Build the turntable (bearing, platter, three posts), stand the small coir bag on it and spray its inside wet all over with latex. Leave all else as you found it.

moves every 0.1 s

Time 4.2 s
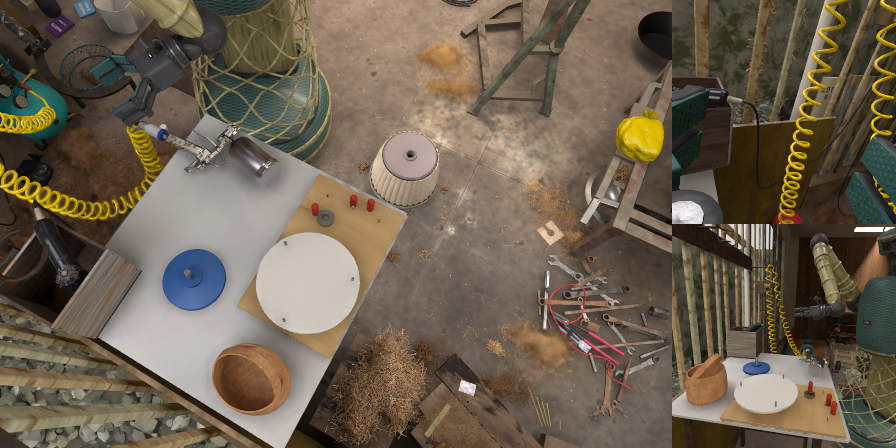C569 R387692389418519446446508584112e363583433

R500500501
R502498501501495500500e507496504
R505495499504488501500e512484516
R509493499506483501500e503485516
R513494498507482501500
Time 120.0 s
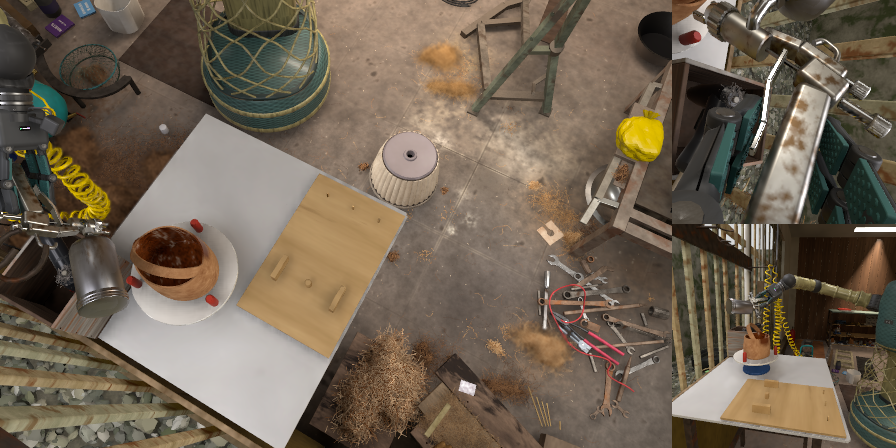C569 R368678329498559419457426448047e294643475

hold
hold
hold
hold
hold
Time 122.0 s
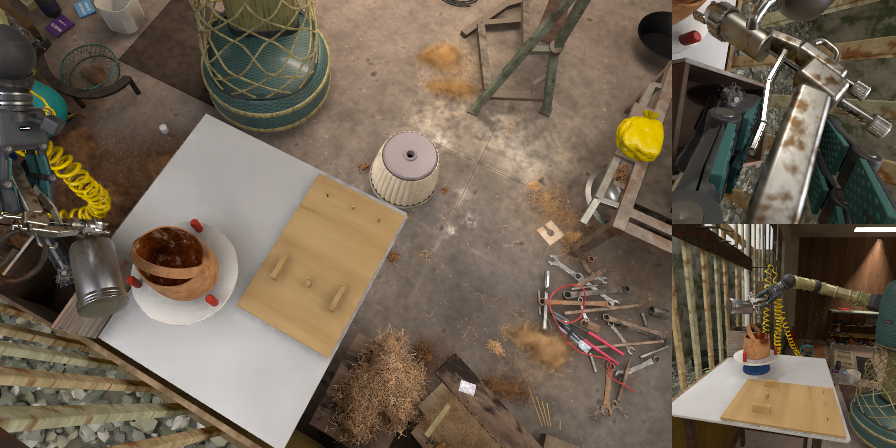C569 R368678329498558419457426448047e294643475

hold
R506494512504497493500
R511493524509495488500
R516499535510495487500
R520511542509496488500
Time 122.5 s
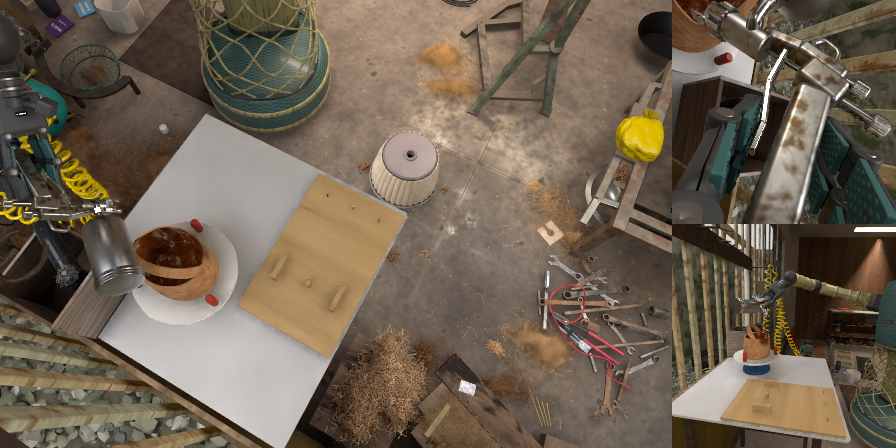C569 R372678338510567427453438437047e290642478

R522520543507497490500e494516499
R522523542506497491500e495518498
R522525542506497491500e496520497
R521526542506497492500e496519498
R520527541506497492500e497518498
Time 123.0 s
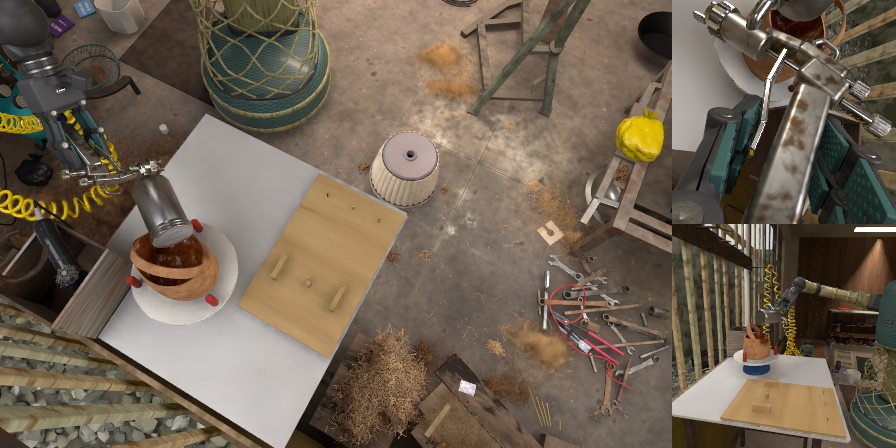C569 R383692359524574437449454427047e281649483

R520528541506497492500e497518498
R520530540505497492500e498520497
R520530540505497493500e499519497
R518531538505497493500e499521497
R518532538505497493500e499522497
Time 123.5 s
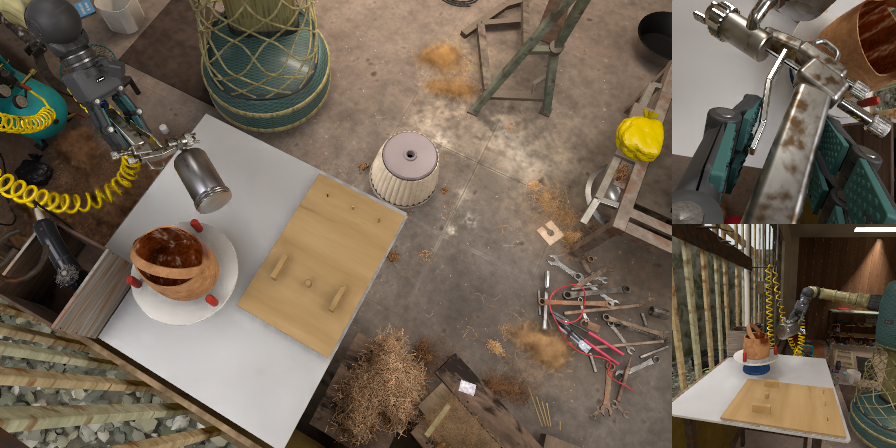C569 R393708379535577447449468420047e276656486

R518533537505497492500e501522496
R517534535506497492500e503522495
R516536534506497492500e503525495
R516536532506497492500e504528494
R515539531506496492500
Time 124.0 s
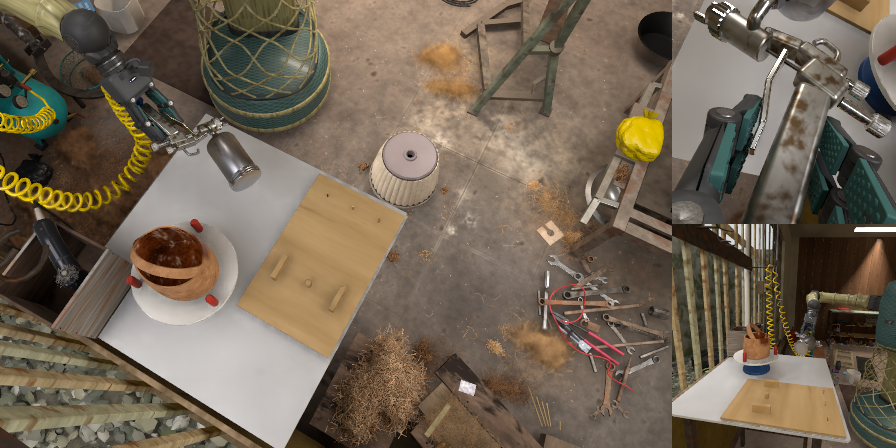C569 R402728397547578458451484415047e273666488

R513540527506496491500
R510543521508497491500
R506540514508498494500
R503530508507499501500e516515485
R501517504507499509500e522503479
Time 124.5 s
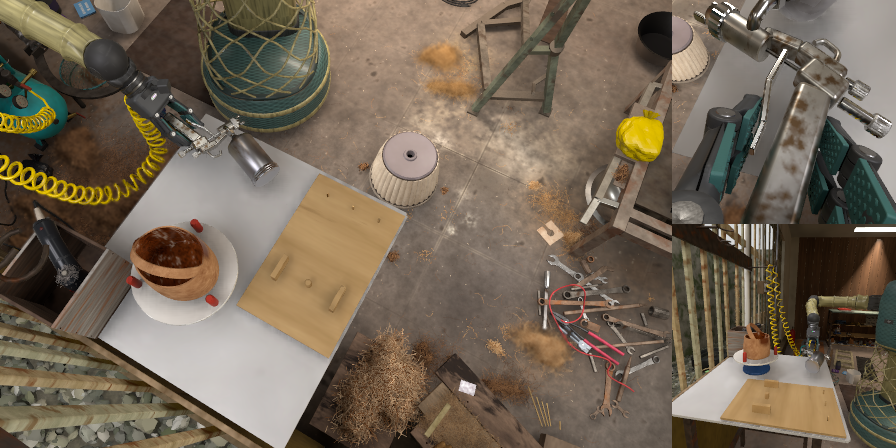C569 R406750405554579472454500411047e274676486

R501506502507499513500e528495474
R500502502507500514500
R499501502508500516500
R499501501508500517500
R501501501508500517500
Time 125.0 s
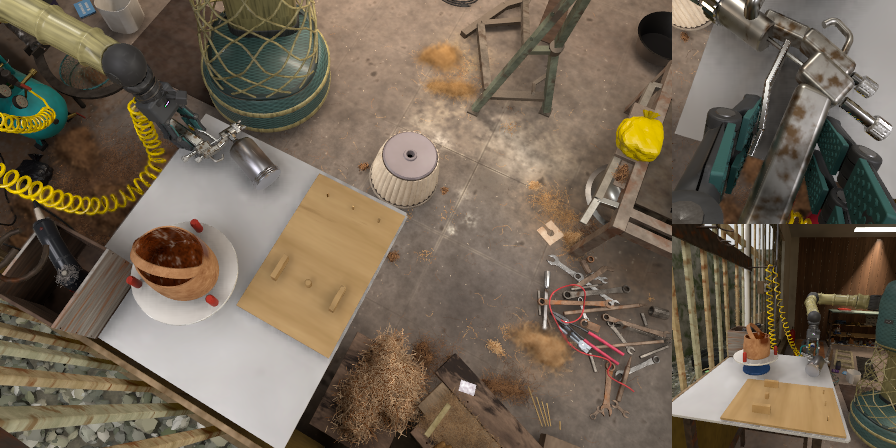C569 R406753406530594485455500411047e287668476

R501503501508500516500
R501504501509500516500
R501504501508500516500
R501501501505501510500e532504481
hold
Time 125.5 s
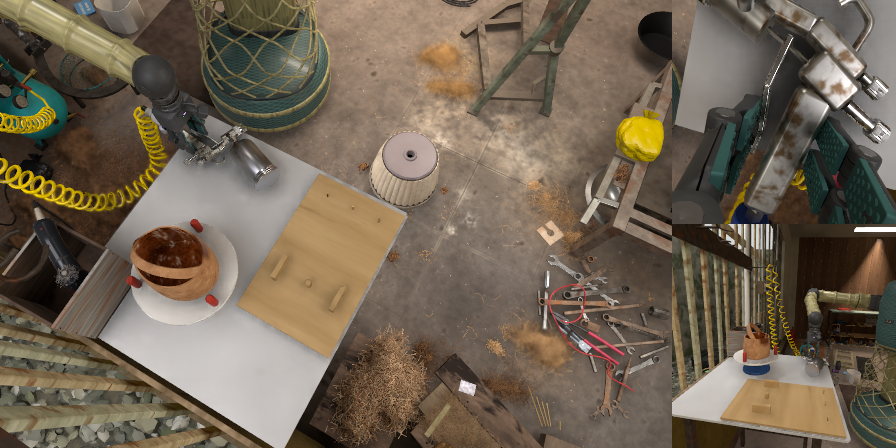C569 R407756406503600499455500411046e303662466

R499498501500500500500
R499499501500500500500
hold
hold
R501500502501500501534
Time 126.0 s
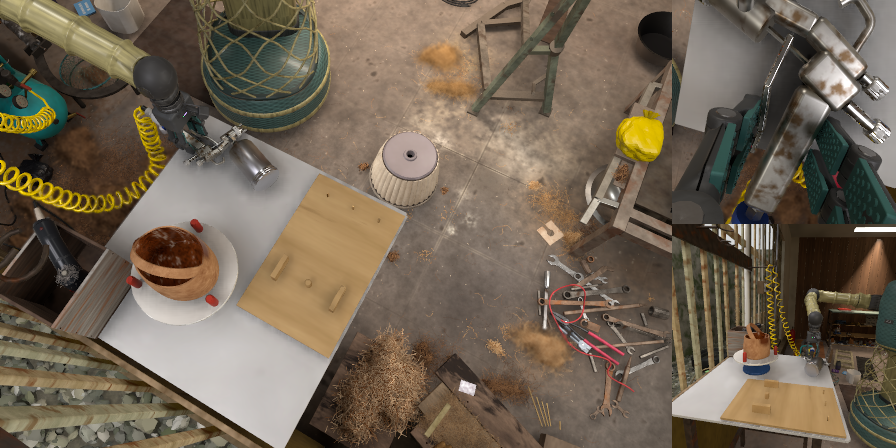C569 R407756406502600499455500411046e303662465

hold
R500499501
hold
hold
hold
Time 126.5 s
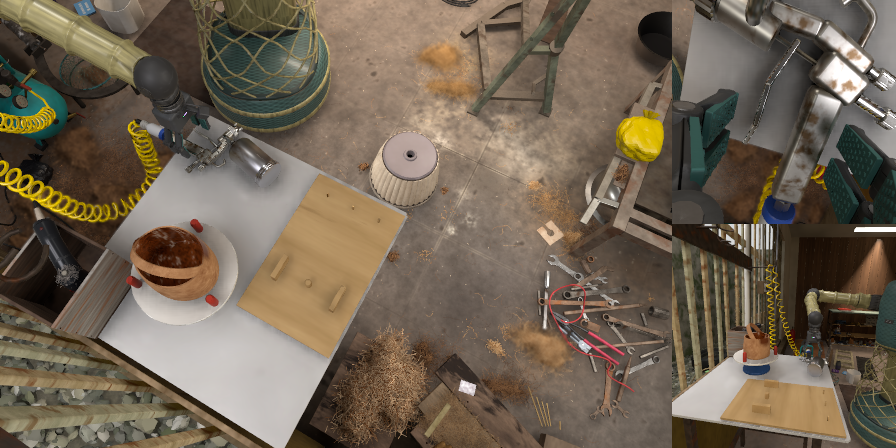C569 R407756406502600500455501411080e304662465

hold
hold
hold
hold
hold
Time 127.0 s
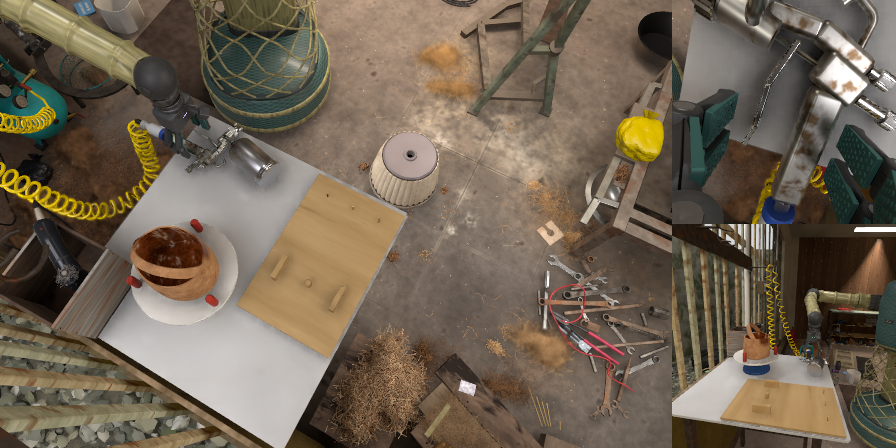C569 R407756406502600500455501411080e304662465

hold
R500484501
R499467501499500498532
R496459503496501494500
R493463505494503491500
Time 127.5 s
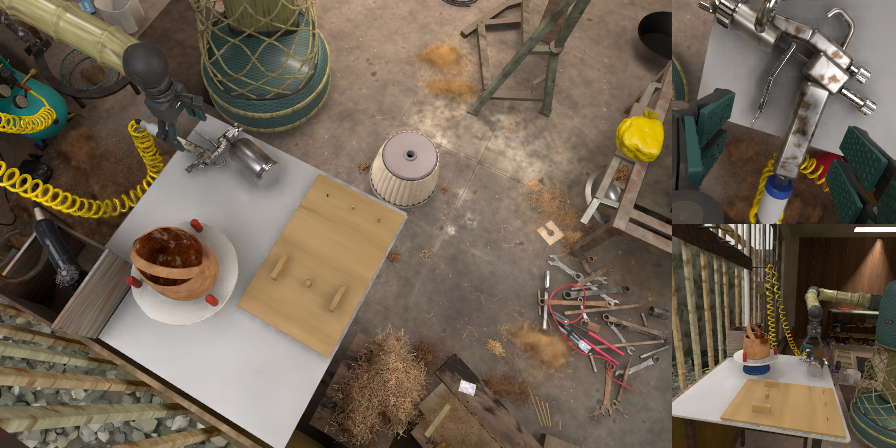C569 R406745406506600498454500411093e299657468

R491468505493504488500
R490474505492504486500
R490476505492503485500
R491477506492503486500e472514521
R491477506492504486500
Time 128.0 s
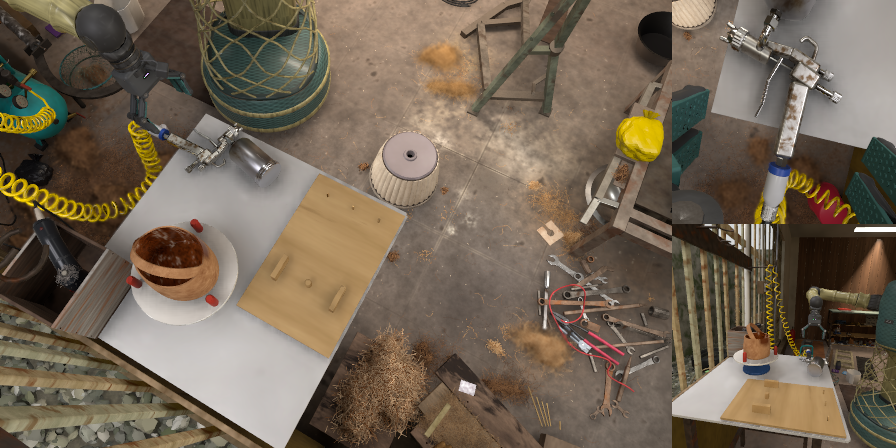C569 R401729408529594482448500414112e280657482

R491478506492504486500
R490476506491504485500
R491478506492503486500
R495487504495502492500
R499497502
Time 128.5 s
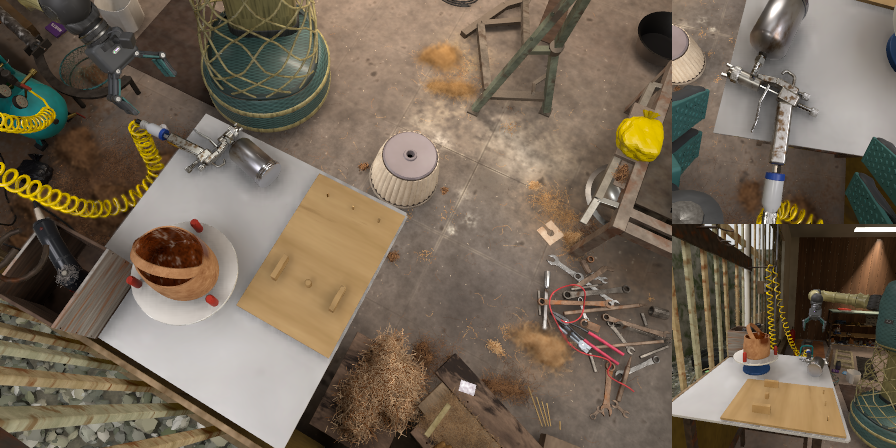C569 R396718411548581467443501418112e266661497

hold
hold
hold
hold
R501502500
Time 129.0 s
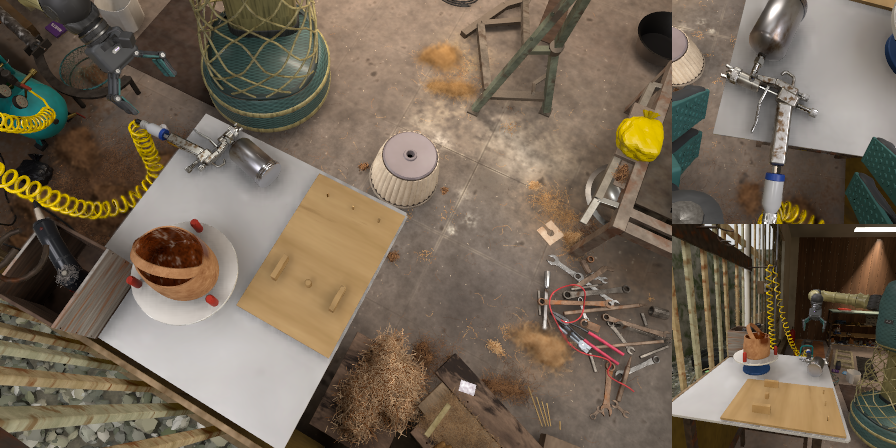C569 R396718411548581467443501418112e265661497

hold
R500501501
hold
hold
hold
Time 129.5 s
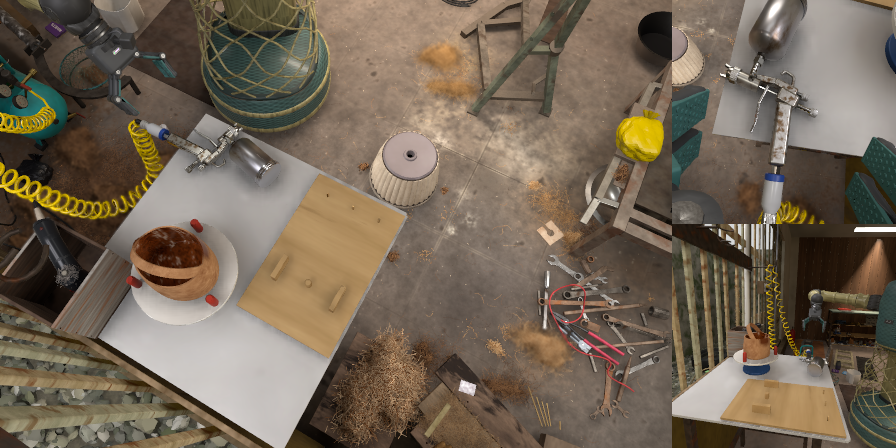C569 R396718410548581467443501418112e266661497

hold
hold
hold
hold
hold
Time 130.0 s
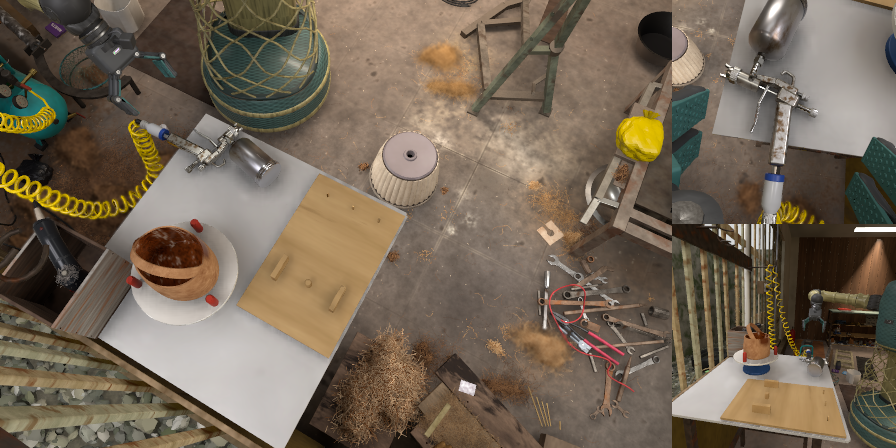C569 R396718410548581467443501418112e266661497

done
